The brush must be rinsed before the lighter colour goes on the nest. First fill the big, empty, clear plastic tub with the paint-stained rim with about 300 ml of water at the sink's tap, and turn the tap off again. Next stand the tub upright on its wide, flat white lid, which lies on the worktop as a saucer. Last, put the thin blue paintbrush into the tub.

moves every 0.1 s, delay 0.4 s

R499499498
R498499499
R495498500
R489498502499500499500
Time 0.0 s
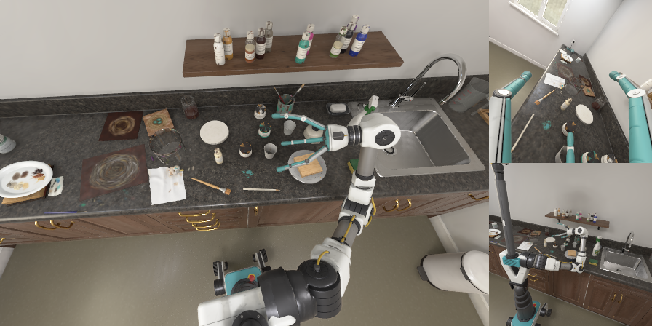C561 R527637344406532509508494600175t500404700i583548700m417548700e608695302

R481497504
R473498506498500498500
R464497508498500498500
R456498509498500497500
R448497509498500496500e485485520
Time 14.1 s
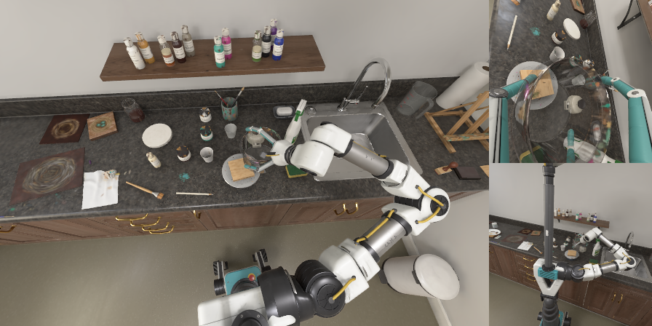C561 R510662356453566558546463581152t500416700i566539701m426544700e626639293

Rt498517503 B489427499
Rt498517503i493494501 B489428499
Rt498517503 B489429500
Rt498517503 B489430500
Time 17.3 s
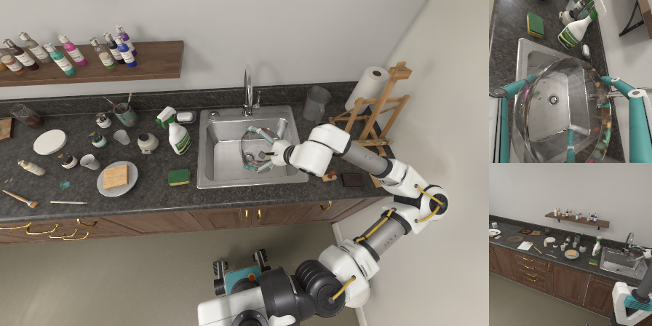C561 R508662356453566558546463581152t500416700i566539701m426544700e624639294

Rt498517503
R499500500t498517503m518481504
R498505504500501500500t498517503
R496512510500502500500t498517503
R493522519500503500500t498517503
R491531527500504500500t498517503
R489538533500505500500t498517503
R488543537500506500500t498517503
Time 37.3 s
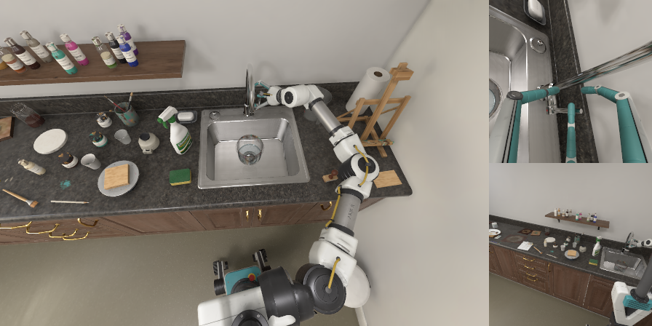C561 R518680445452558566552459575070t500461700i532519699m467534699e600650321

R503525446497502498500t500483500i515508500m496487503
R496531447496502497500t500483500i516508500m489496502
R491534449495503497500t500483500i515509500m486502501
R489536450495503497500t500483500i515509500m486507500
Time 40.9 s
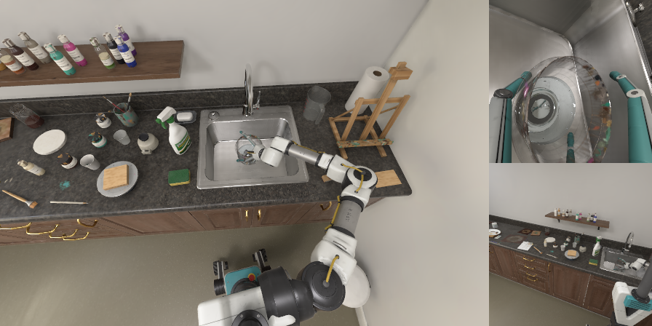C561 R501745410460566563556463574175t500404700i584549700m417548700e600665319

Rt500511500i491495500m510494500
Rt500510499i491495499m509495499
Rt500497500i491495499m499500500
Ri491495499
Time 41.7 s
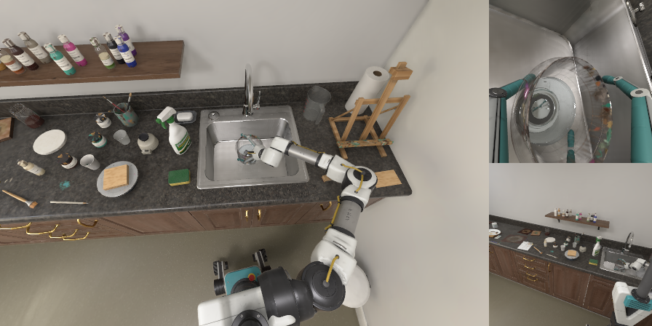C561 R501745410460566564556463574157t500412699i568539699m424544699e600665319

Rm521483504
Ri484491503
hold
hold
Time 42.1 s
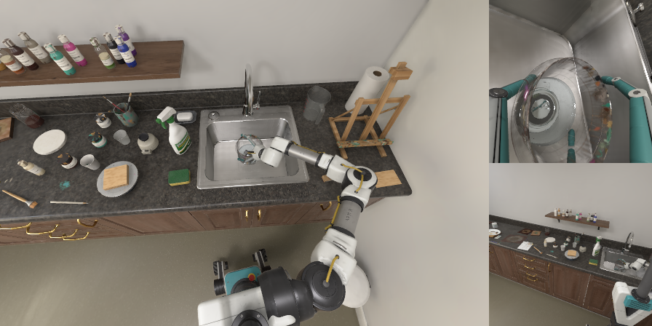C561 R501745410460566564556463574151t500416699i566538701m427545699e600665319

R499491499t500516503i485493502m521484504
R499482498
R499467498
R499456496
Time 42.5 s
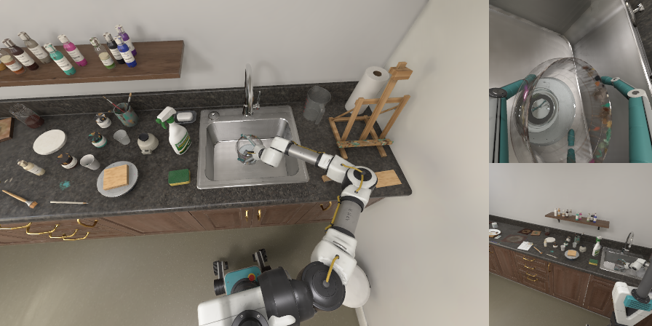C561 R501745410460566564556463574151t500415699i565538701m427544699e600665319

R500447491
R501446484m523486504
R501446476e515478489
R500447470e517478487
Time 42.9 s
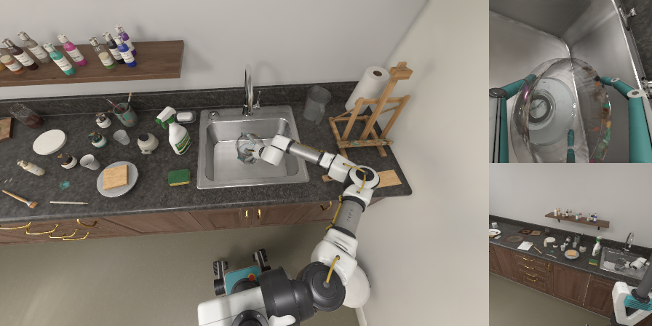C561 R501739410460566564556463574151t500415699i565539701m426544699e601664318

R501449466
R501451464
R502452462
R501452461
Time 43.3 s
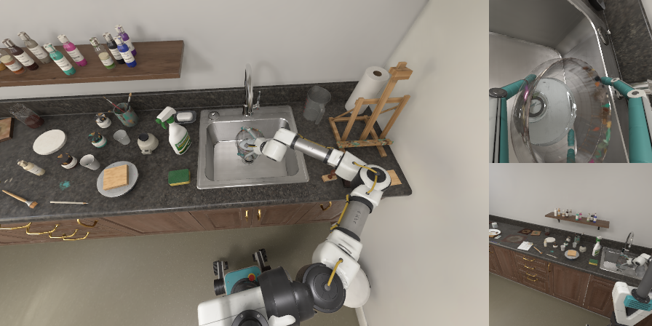C561 R501723405460566564556463574151t500416699i565539701m426544699e605657316

R501451461t500517503i487493501
R502451462
R503451462500498499500
R505452462e516484482
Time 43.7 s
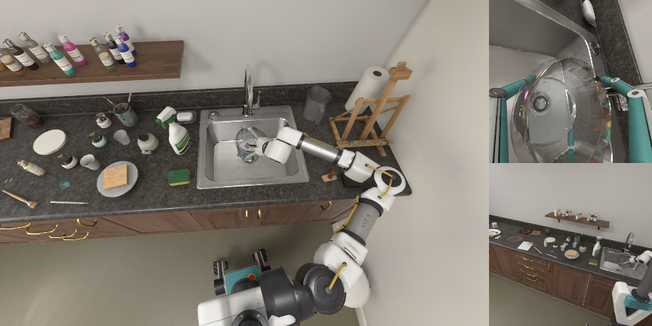C561 R502707394460566564556463574151t500416699i565539701m426544699e610651311

R506452461499496499500
R507453461499496500500
R507453461499495500500
R508453462500495500500
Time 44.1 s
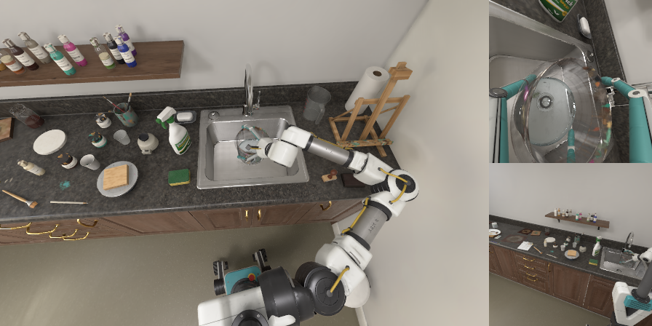C561 R503692382460566564556462574151t500416699i565539701m426545699e615646307

R507454462500494500500
R507457464500495499500
R506464470500496499500
R504473477500497499500
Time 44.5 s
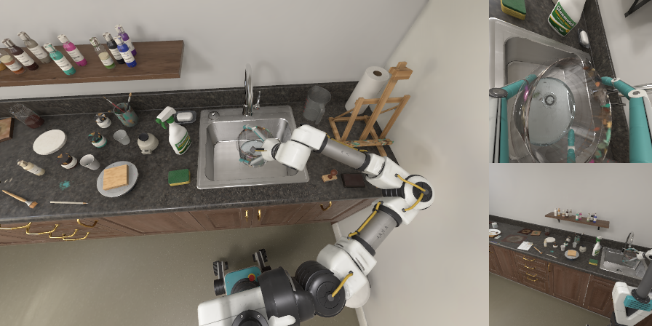C561 R505677370457566561552463577151t500416699i565539701m426545699e619641301

R502483486
R500492492499499500500
R499496497
hold
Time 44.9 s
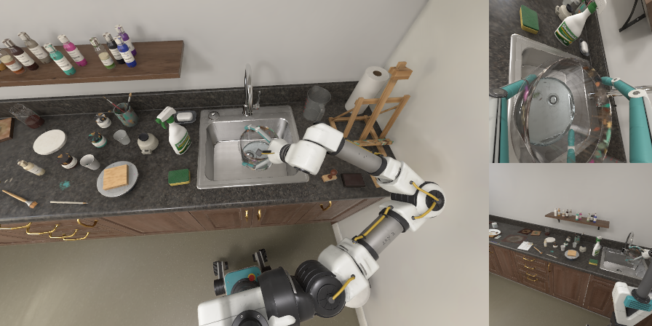C561 R508664359454566559548462579151t500416699i565539701m426545699e623639296

hold
B500501500
B501504500
B502509500
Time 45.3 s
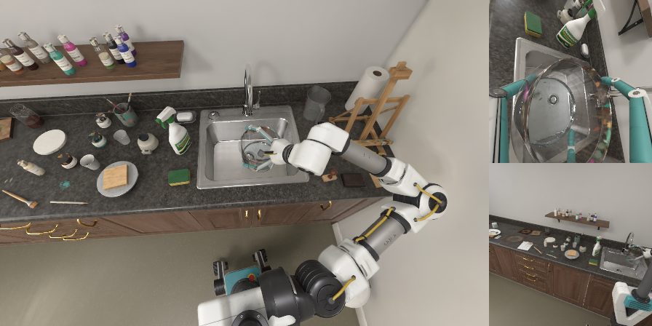C561 R508661357453566558547463580151t500416699i565539701m426545699e624638295

B502514500
Rt501517503i487494502m524485504 B503519500
B504523500
B505528500
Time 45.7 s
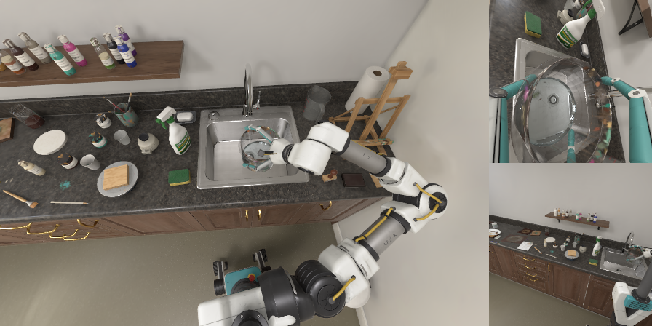C561 R508661357453566558547463580151t500416699i565539701m426545699e623638295

B505532500
B506537500
B507541500
B507545500
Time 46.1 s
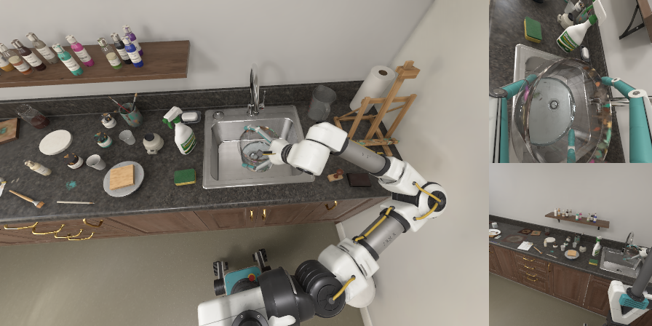C561 R507661357453566558547463580151t500416699i565539701m427545699e621638295

B508548500
B508552500
B509556500
B510559500
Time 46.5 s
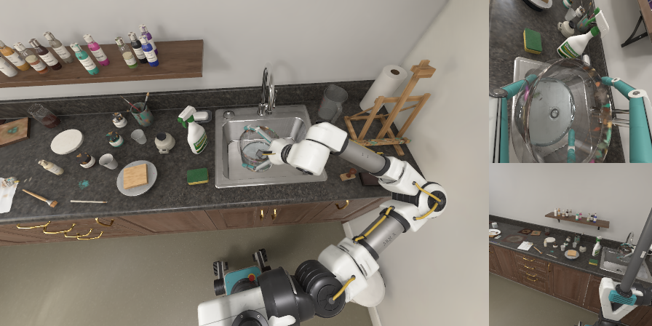C561 R506661357453566558547463580151t500416699i565539701m427545699e623638295

B511562500
B511565500
B511568500
B511570500
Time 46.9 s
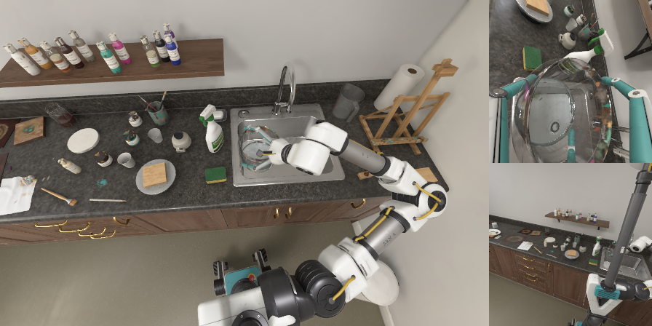C561 R507661357453566558547463580151t500416699i565539701m427545699e624638295

B512572500
B512574500
B512576500
B512577500
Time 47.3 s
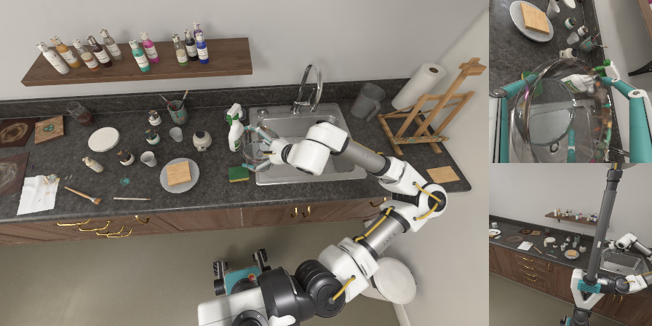C561 R507661357453566558547463580151t500416699i565539701m427545699e625638295

B513578500
B513578500
B513578500
B513578500
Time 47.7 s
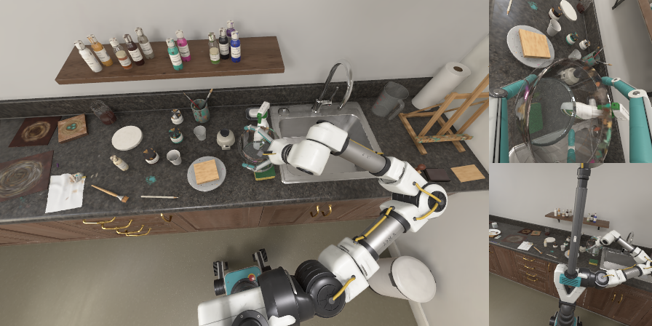C561 R507661357453567558547463580151t500416699i565539701m427545699e626638295

B513578500
B513578500
B513577500
B512576500
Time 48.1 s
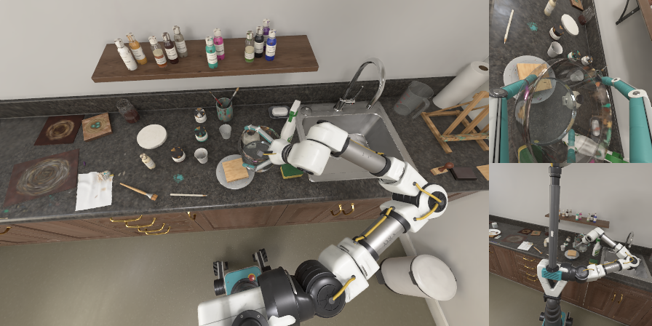C561 R507661357453567558547463580151t500416699i565539701m427545699e627638295

B512574500
B512572500
B512570500
Rt501517503i486493502m524483504 B511568500
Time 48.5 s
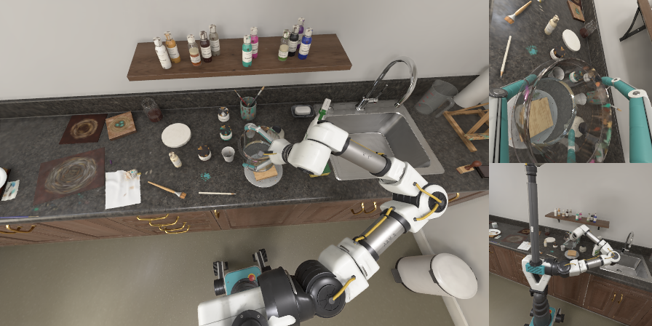C561 R508661357453567558547463580151t500416699i565539701m427545699e627638295

B510566500
B510563500
B510560500
B510557500
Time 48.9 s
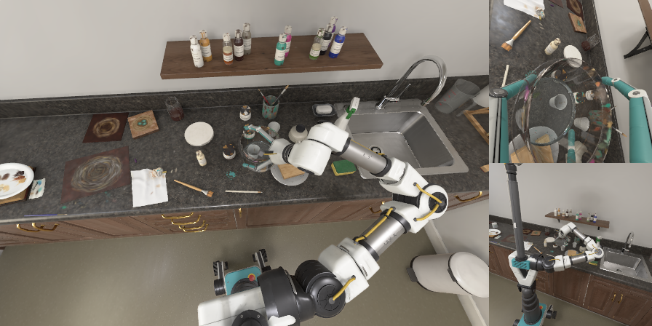C561 R508661357453567558547463580151t500416699i565539701m427545699e627638295

B509553500
B508550500
B507546500
B506542500
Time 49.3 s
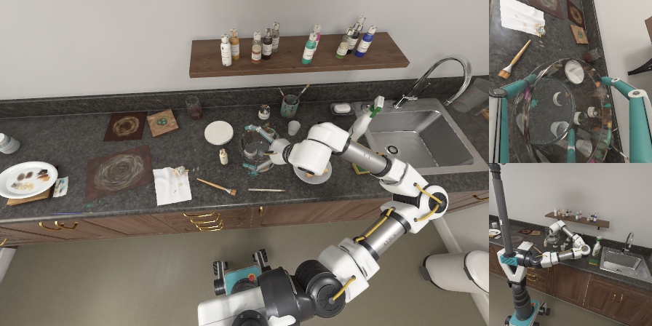C561 R508661357453567558547463580151t500416699i565539701m427545699e627638295

B506537500
B506533500
B505528500
B504524500
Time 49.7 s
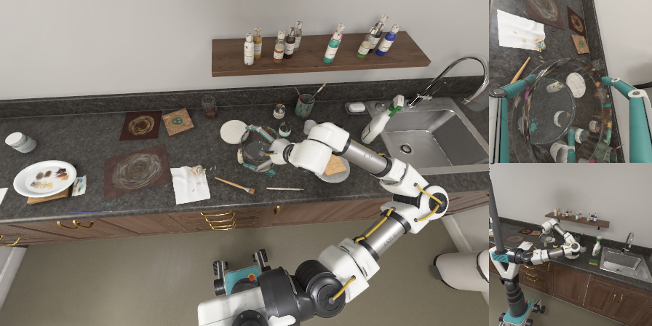C561 R509661357453567558547463580151t500416699i565539701m427545699e627638295

B503519501
B502515500
B501510500
B501505500
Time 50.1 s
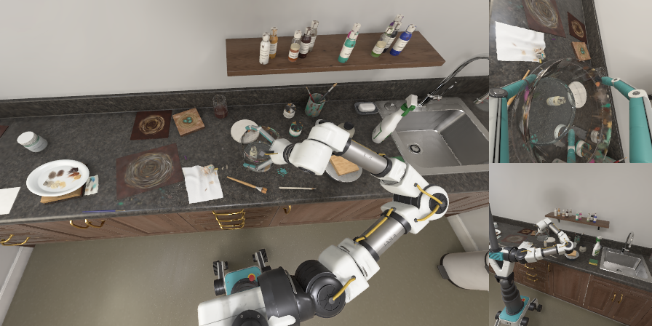C561 R509661357453567558547463580151t500416699i565539701m427545699e626639294

hold
hold
hold
hold
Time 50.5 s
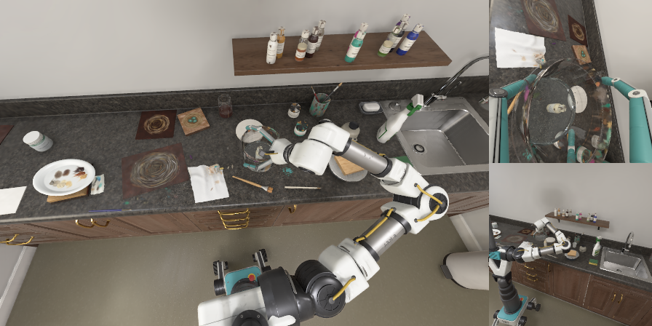C561 R509661357453567558547463580151t500416699i565539701m427545699e626639294

hold
R497499505
R497500513500501500500
R496502527500502500500
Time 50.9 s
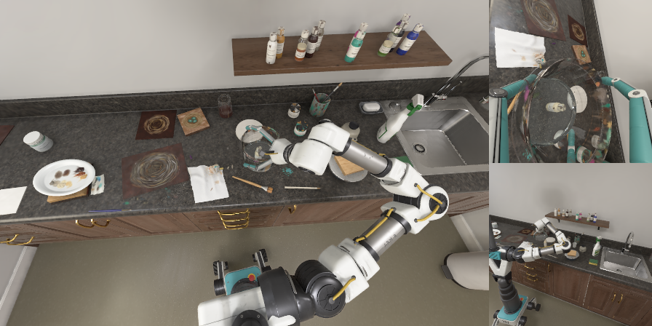C561 R509661357453566558547463580151t500416699i565539701m427545699e624639294

R495503538500504500500
R494504546500504499500t501516503m525484504
R493504551500505499500
R493505553500505499500e483500520
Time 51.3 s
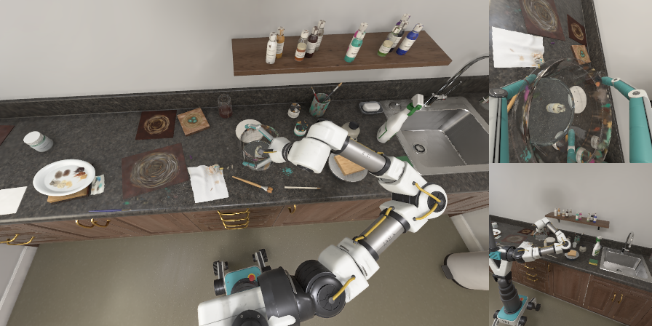C561 R508661360454566559547463580151t500416699i565539701m427545699e623638295

R493505554501505500500e482500520
R493505554501505500500e481500520
R493505554501504500500e480500520
R493505554501505500500
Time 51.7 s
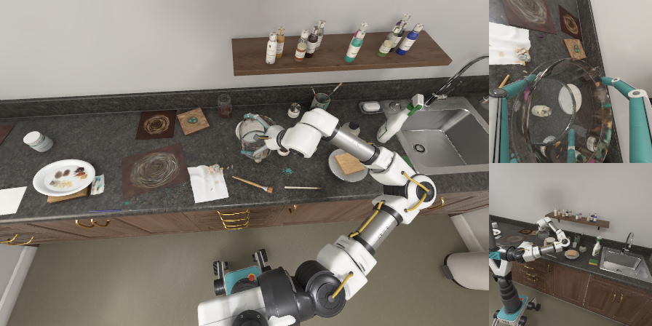C561 R506663375457567560551463578151t500416699i565539701m427545699e618638301

R493506553500505500500
R493506552501505500500
R493508550501504500500
R494514547501504500500
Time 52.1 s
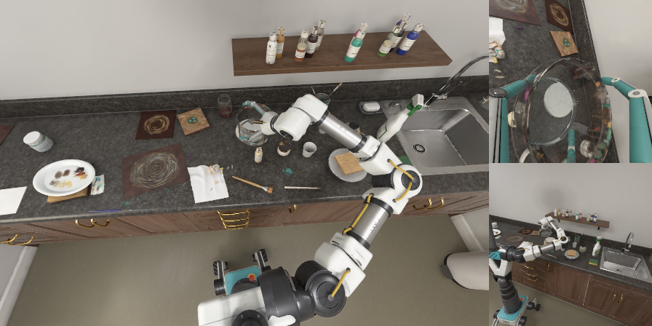C561 R505666394460567562555463575151t500416699i565539701m427545699e611638308

R495520541501504500500
R496528532
R497533522e490513509
R498537512500501500500e496515505
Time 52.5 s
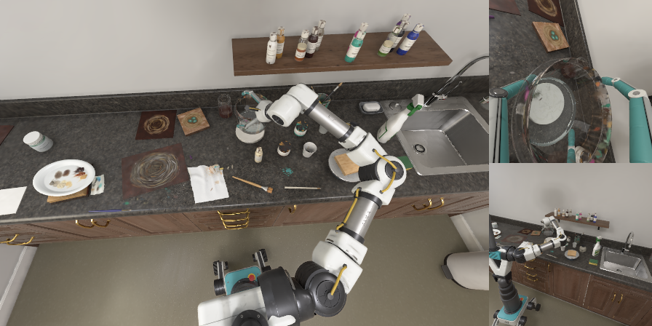C561 R503669411463567565558463572151t500416699i565539701m427545699e603638315

R499539505500501500500e500514502
R499539500
R499538498
R499531498
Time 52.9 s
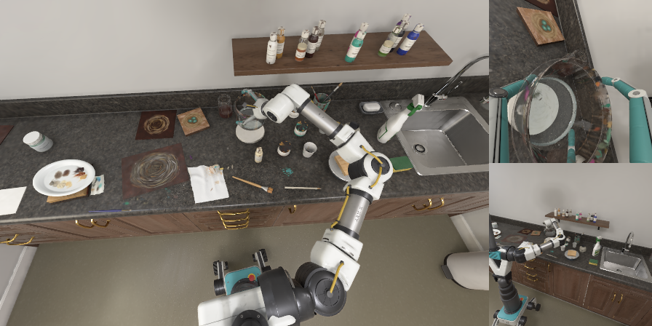C561 R502679422465566566560463570151t500416699i565539701m427545699e598641320

R499525498
R499518498
R499513498
R499507498
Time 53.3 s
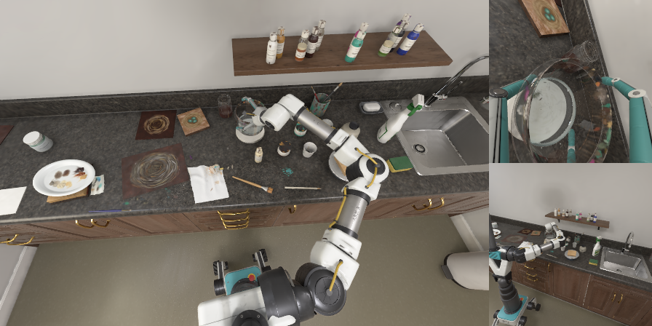C561 R502692423465566566561463570151t500416699i565539701m427545699e597646320

hold
hold
Rt501516503m524482504
hold
